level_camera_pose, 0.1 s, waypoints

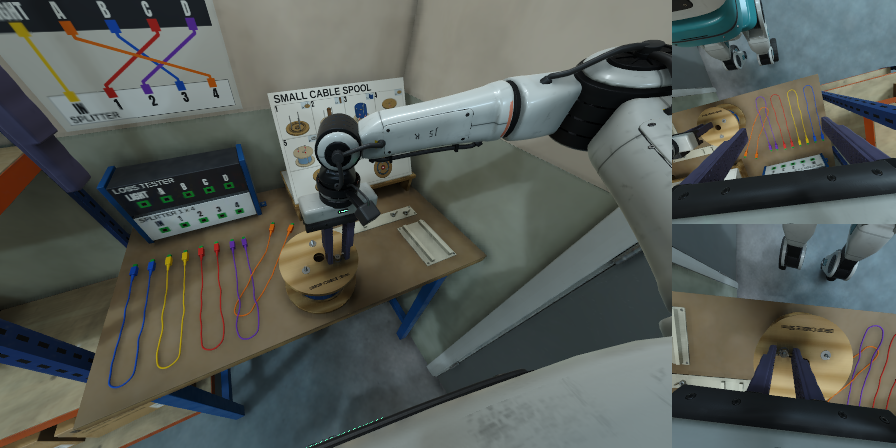R 3 403 295, 0 100 0, -94 0 -34, 27. L -307 114 154, 0 100 0, -96 0 -28, 128. Base. Camera 518, 0 72 70, 100 0 0
R501601324500600500406500466027 L423528288500600500404500472128 B500500500

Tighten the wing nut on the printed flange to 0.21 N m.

R501601324500600500417500556016 L423528289
